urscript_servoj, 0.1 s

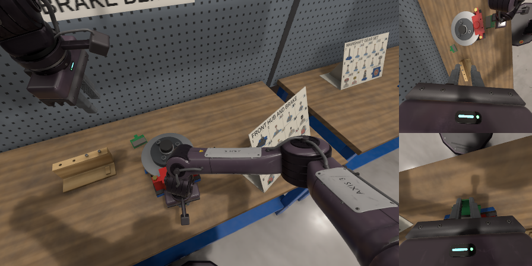R joints 63 4 -101 81 -71 -28 150, 374 60 82, 7 2 -100, -26 97 0, 18. L joints 154 52 -122 121 -82 26 -116, 441 235 520, 29 0 -96, -96 -2 -29, 26. Torso joints 932. Base. Head 0 50. Camera 133 3 788, 64 0 -77, 0 -100 0
servoj([1.1001, 0.0628, -1.7577, 1.4123, -1.2392, -0.4941, 2.6207]) # right
rq_move(214) # right
servoj([2.6937, 0.9092, -2.1376, 2.1196, -1.4279, 0.4607, -2.0181]) # left
rq_move(195) # left
set_torso([0.932])
set_base([0.000, 0.000, 0.0000])
set_head([-0.0006, 0.8788])

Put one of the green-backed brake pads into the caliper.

servoj([1.0999, 0.0509, -1.7644, 1.3952, -1.2246, -0.5110, 2.6125]) # right
rq_move(255) # right
servoj([2.6929, 0.9073, -2.1372, 2.1190, -1.4271, 0.4608, -2.0168]) # left
set_base([0.000, 0.000, -0.0003])
